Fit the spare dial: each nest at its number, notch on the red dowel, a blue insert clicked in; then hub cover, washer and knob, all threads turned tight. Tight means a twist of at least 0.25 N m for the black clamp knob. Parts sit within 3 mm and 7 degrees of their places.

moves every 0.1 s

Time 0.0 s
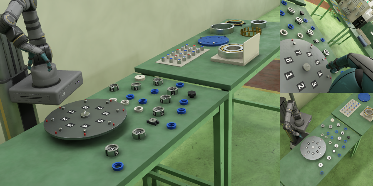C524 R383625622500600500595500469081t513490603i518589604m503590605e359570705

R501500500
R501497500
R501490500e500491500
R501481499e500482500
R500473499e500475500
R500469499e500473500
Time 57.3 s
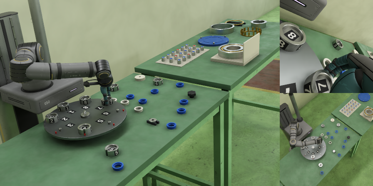C524 R446676639500600500500500600045t513509604i520567605m505566605e374617594

R499496499t499499500i500501500m500501500
R499491499t499499500i500501500m500501500
R502484503500502500500t500499500i500502500m500502500
R507478508500504500500t500498500i500502500m500502500
R518480521500511500500t500492500i500508500m500508500
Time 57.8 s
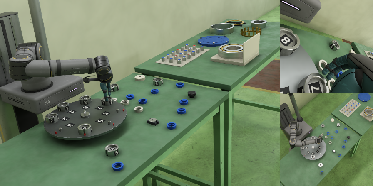C524 R447671640500600500503500600051t512506604i520570605m505570606e374614594

R532486536500518500500t500489500i500511500m500511500e523490505
R542494549500525500500t501493500i500508500m500508500
R548498555501529500500t501498500
R550499558501530500500
R551499559501531499500t500501500e548472526
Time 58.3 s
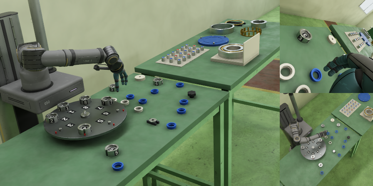C524 R464669661499600500538501592068t513498605i520579606m505579606e387608599

R551499559500531499500t500501500e551468535
R550500559500531499500
R550500559500531499500
R551501559501530499500
R551502559501530498500
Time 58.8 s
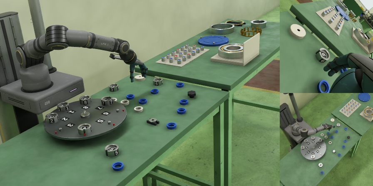C524 R484670685498600500574502568067t513499605i520579606m505579606e408594618

R551504558500530498500e542480581
R551508557500530498500e538495582
R550515556500530498500e534512580
R542522548500526498500e528523570
R530527535500519498500
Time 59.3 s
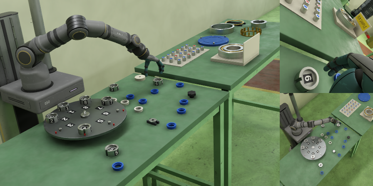C524 R503676708498600501594501534067t513499605i520579606m505579606e424593650

R518524520499511498500
hold
hold
hold
hold
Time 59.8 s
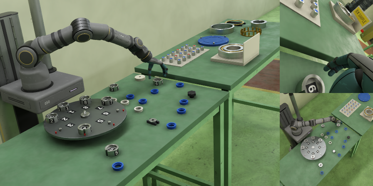C524 R506681712500600500596500527067t513499605i520579606m505579606e426599659

R500509500t500502500i500498500m500498500
R500518501t500504500i500496500m500496500
R500522501t500504500m500496500
R499520500t500504500i500496500m500496500
R499512499501499499500t500504500i500496500m500495500
